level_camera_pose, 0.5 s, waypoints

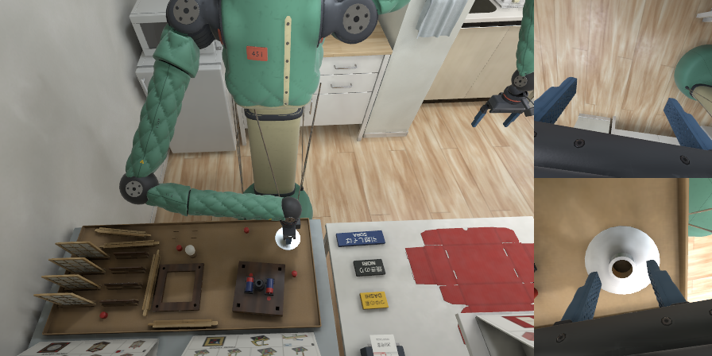R 48 1104 491, 0 100 0, -3 0 100, 58. L 838 830 818, 0 100 0, -100 0 2, 110. Base. Camera 1146, -3 82 57, 100 3 0
R512776373500600500497500600058 L710708455500600500400500502110 B500500500

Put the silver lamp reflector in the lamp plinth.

R512781373500600500496500600058
